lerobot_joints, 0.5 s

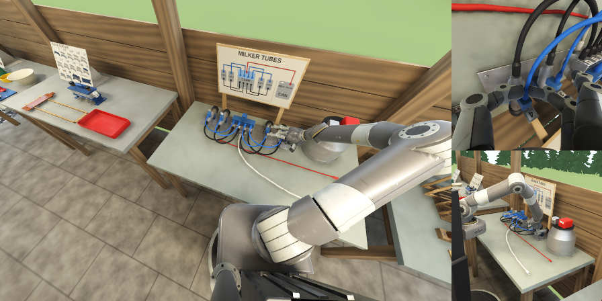R joints 65 57 42 105 6 22 -125, 641 -181 84, 49 39 -78, 25 80 55, 6, tips 0 -17 157, 30 95 177, 0 13 159, -30 94 177. Torso joints 826. Base. Head 2 56. Camera 10 159 863, 56 2 -83, 3 -100 0
{"j1.pos": 65.3, "j2.pos": 57.0, "j3.pos": 41.6, "j4.pos": 104.6, "j5.pos": 6.1, "j6.pos": 22.4, "j7.pos": -124.6, "grip.pos": 4, "thumb_x.pos": 0.0, "thumb_y.pos": -16.7, "thumb_z.pos": 156.5, "index_x.pos": 30.3, "index_y.pos": 94.5, "index_z.pos": 176.6, "middle_x.pos": 0.0, "middle_y.pos": 12.8, "middle_z.pos": 159.1, "ring_x.pos": -30.3, "ring_y.pos": 94.2, "ring_z.pos": 176.7, "t1.pos": 826.3, "forward.pos": 0.0, "left.pos": 0.0, "turn_left.pos": 0.0, "pan.pos": 2.0, "tilt.pos": 56.0}

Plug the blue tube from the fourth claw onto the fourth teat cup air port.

{"j1.pos": 63.6, "j2.pos": 56.9, "j3.pos": 40.8, "j4.pos": 101.9, "j5.pos": 6.4, "j6.pos": 24.1, "j7.pos": -124.9, "grip.pos": 0, "thumb_x.pos": 0.0, "thumb_y.pos": -0.5, "thumb_z.pos": 147.3, "index_x.pos": 30.3, "index_y.pos": 94.2, "index_z.pos": 176.7, "middle_x.pos": 0.0, "middle_y.pos": -13.3, "middle_z.pos": 141.0, "ring_x.pos": -30.3, "ring_y.pos": 94.2, "ring_z.pos": 176.7, "t1.pos": 826.4, "forward.pos": 0.0, "left.pos": 0.0, "turn_left.pos": 0.0, "pan.pos": 2.0, "tilt.pos": 55.9}
